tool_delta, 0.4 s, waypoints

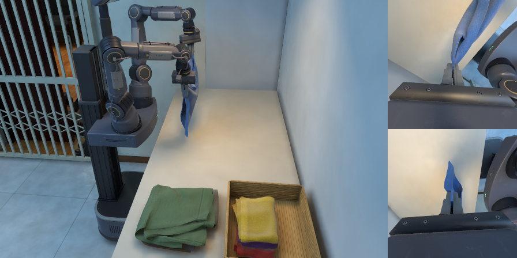R -52 686 1461, 3 98 17, -99 0 12, 3. L -22 606 1805, 7 99 -8, -91 3 -42, 3. Base. Camera 973, -1 52 85, 100 1 0

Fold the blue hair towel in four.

R539516494500517498497 L488513533496494532497 B500500500
